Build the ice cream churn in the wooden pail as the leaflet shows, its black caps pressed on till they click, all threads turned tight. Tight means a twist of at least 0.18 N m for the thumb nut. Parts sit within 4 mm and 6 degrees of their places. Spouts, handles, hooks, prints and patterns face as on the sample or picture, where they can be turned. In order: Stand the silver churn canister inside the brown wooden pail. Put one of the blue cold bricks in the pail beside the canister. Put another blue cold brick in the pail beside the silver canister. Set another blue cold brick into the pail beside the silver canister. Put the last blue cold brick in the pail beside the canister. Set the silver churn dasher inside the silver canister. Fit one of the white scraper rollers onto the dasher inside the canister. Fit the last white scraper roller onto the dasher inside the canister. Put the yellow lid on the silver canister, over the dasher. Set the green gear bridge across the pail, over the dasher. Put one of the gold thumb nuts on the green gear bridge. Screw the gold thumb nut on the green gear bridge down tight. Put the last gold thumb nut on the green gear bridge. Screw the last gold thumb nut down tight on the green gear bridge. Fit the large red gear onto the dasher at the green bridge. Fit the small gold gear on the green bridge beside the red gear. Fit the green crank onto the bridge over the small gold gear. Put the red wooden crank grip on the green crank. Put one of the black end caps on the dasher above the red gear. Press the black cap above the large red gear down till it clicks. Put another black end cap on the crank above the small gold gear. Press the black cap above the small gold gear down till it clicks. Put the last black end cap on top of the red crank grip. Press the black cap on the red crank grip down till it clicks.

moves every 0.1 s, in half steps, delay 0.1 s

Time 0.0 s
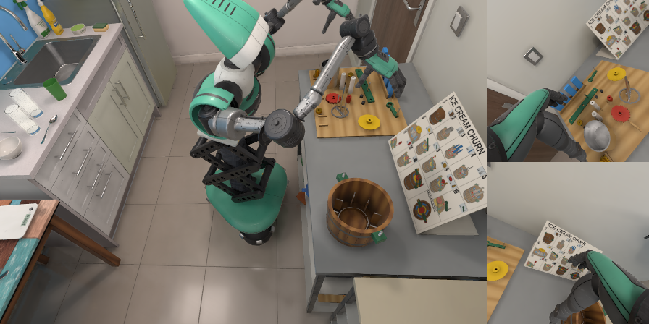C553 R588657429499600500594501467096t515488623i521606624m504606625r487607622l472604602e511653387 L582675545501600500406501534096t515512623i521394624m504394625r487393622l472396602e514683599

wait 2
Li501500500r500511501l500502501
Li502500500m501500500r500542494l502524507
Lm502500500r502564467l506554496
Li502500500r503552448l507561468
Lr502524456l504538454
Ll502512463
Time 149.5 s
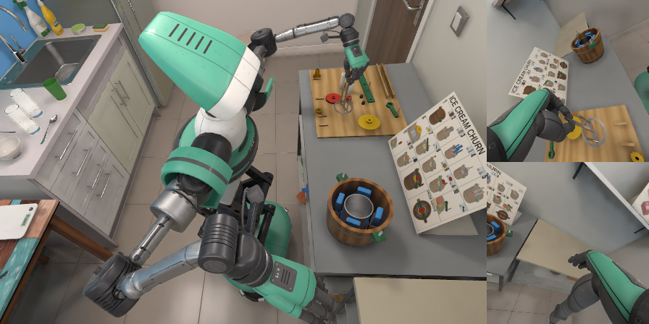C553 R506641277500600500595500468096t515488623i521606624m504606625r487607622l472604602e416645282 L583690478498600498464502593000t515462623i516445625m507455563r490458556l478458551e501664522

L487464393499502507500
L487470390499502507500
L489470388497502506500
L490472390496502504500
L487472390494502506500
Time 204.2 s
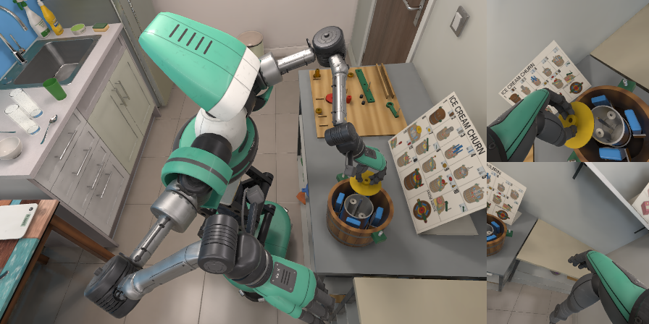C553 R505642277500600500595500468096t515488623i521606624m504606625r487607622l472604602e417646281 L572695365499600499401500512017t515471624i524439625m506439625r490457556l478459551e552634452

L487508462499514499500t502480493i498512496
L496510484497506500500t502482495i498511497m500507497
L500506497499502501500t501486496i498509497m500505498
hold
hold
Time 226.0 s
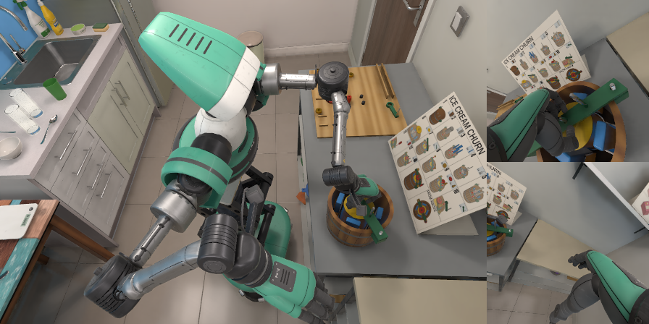C553 R505641277500600500595500468096t515488623i521606624m504606625r487607622l472604602e417646281 L569713355498600499404497472016t517475607i518434608m506455561r490457556l478458551e553650432

hold
L500498500500500500500
hold
hold
hold
hold
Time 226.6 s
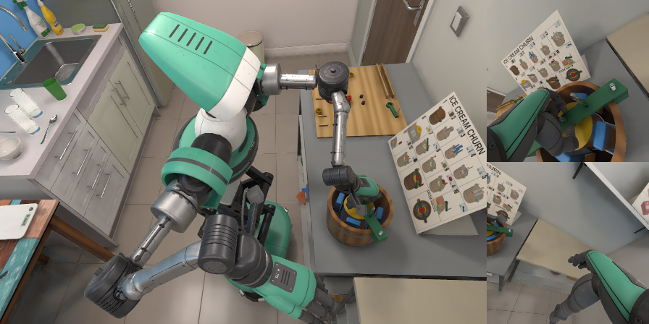C553 R505641277500600500595500468096t515488623i521606624m504606625r487607622l472604602e417646281 L569713355498600498404497472016t517475607i518434608m506455561r490457556l478458551e553650432

hold
L500500500501500501500i501509496
L500502500t499496498i500504498
Lt500501500i501500500m500500501
Li500499500m500500501
Lt500502500i500498500
Lt499503500i499498500
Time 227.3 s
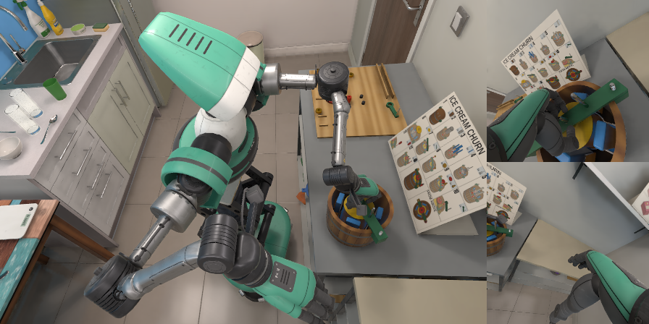C553 R505641277500600500595500468096t515488623i521606624m504606625r487607622l472604602e417646281 L569713355497600499404497472018t518476608i518433608m506455561r490457556l478458551e553650432

Lt499504500i499497500
Lt499505499i499494499m500502504r500501502l500501503
Lt500502499m500502509r500502506
Lt500500499r500502504l501502506
Lm500500512r500503504
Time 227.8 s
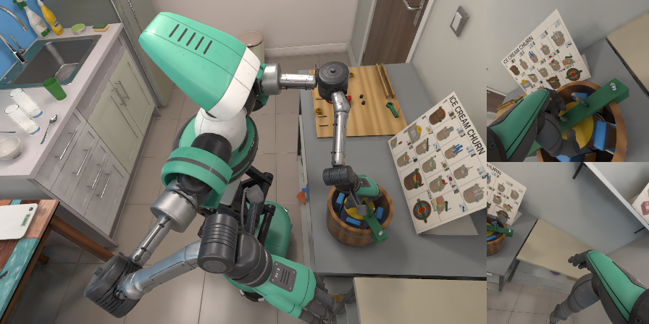C553 R505641277500600500595500468096t515488623i521606624m504606625r487607622l472604602e417646281 L569713355497600499404497472025t517481607i516426608m506457567r490459559l478459554e553650432

L500500497m500499510r500502504l500500503
Lm500499508l500500502
L500492500m500499505l500500502
L500484500m500499504r500499502
L500468500
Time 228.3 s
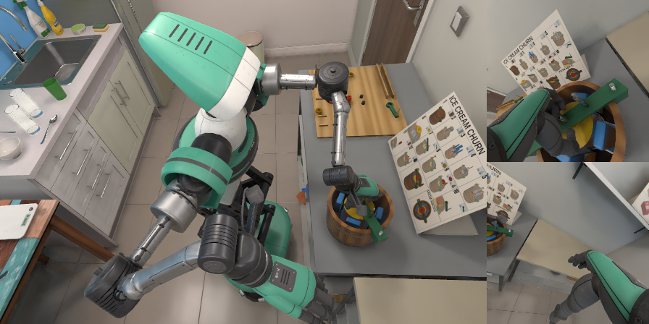C553 R505641277500600500595500468096t515488623i521606624m504606625r487607622l472604602e417646281 L569713355497600499404497472025t517481606i516426607m506456579r490461564l478461559e553650432

L500454500m500500497
L500454500m500501498
L499468501m500501494r500500501
L499484501
L500494500
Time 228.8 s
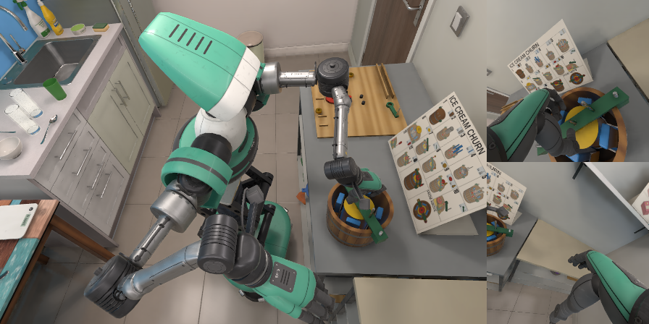C553 R505641277500600500595500468096t515488623i521606624m504606625r487607622l472604602e417646281 L569704355497600499404497472025t517481606i516426607m506456576r490460566l478461559e553647432

hold
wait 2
Li500500501
Lt500502505i500496507m500500506
Lt502510513i501486515m499497523
Lt502521517i505475516m499474544
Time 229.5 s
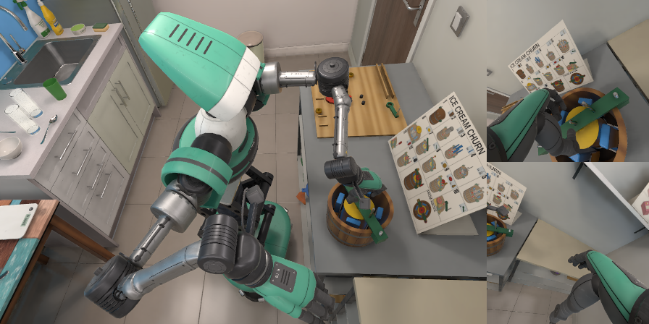C553 R505641277500600500595500468096t515488623i521606624m504606625r487607622l472604602e417646281 L569704355497600499404497472027t517482609i516423612m506457578r490460566l478461559e553646432

Lt500526512i507475509m500450543
Lt499521504m501442526
Lt497511499i503494499m501464507
Lt498505499m501481500
hold
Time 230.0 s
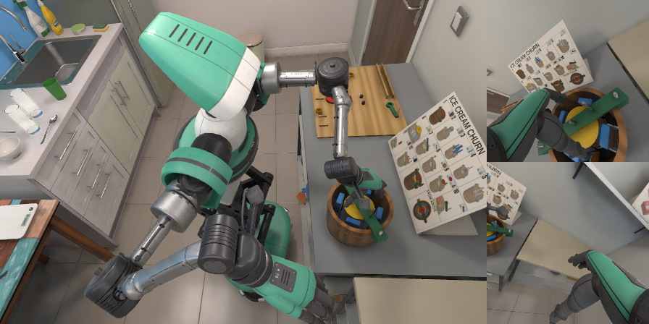C553 R505641277500600500595500468096t515488623i521606624m504606625r487607622l472604602e417646281 L569704355497600499404497472096t516511623i523394624m506399625r490460566l478461559e553646432

hold
L500486506500502500500m500499500
L500476514500508500500t499493501i500503501m500503500
L499474533500518500500t499487501i500508501m500508500
L498482554500528500500t500484501i500511501m500512500e511482572
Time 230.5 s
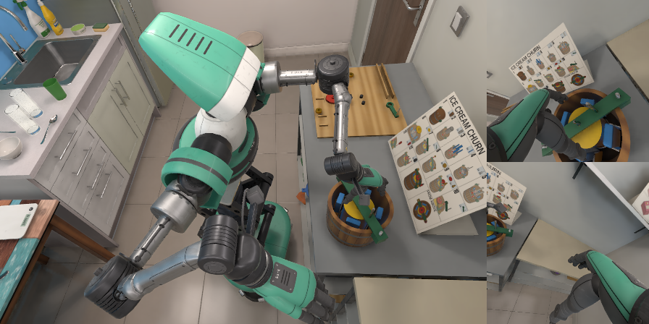C553 R505642277500600500595500468096t515488623i521606624m504606625r487607622l472604602e417646281 L569701356497600499403497475096t515508624i523396625m506395625r490460566l478461559e553645434

L498490568500536500500t500487500i501512500m500512500e510484593
L497498572500540500500t500487500i501511500m500512500
L497506572500540500500t500486500i500512500m500512500
L497510572500540500500t500491500i500512500m500512500
L498512571500540500500t500494500i500512500m500512500
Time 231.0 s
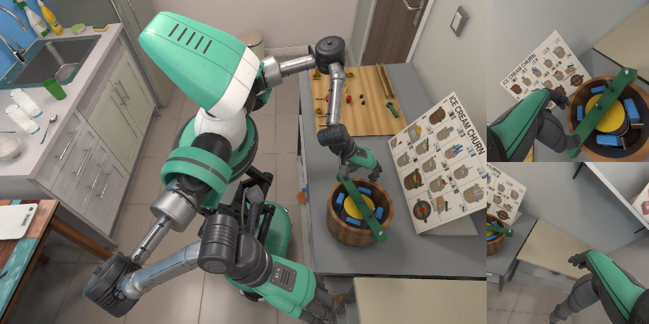C553 R505642277500600500595500468096t515488623i521606624m504606625r487607622l472604602e416645282 L568700373498600499400498507056t515486624i524415625m506415625r490460566l478461559e555643457

L497514569500540500500t500497500i500505500m500505500
L495514571500538500500i500504500m500505500
L497514572500538500500t500497500r500500499e459510605
L497514572500540500500t499500500i500502500r500499500e450514600
L498514571500540500500t500497500i500502500m500502500
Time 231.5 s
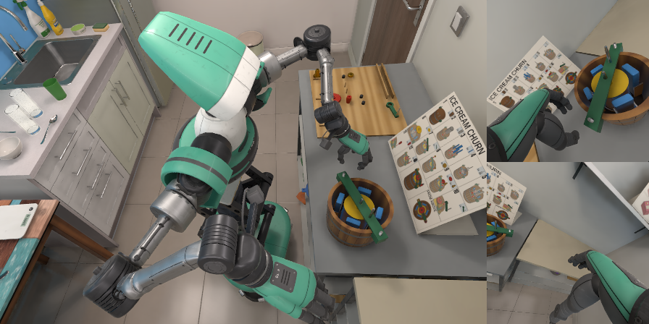C553 R506641277500600500595500468096t515488623i521606624m504606625r487607622l472604602e416645282 L567703391498600500409499540042t515481624i524424625m506425625r490460566l478461559e548647484

L497516569501540501500t500501500i500501500m500501500
L498512571501540501500m500500499
L497514572500540500500t500501500m500499500r500501500
L497514572500540500500
L495514571500540500500
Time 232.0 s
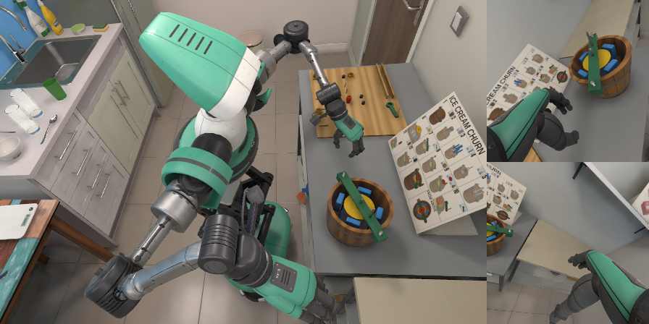C553 R506641277500600500595500468096t515488623i521606624m504606625r487607622l472604602e417646281 L566707408499600500428499569041t515482624i524425625m506425625r490460566l478461559e532653506

L495514571500540500500
L495514571500540500500
L497516572501542501500
L498514571501542501500
L498514571500542500500
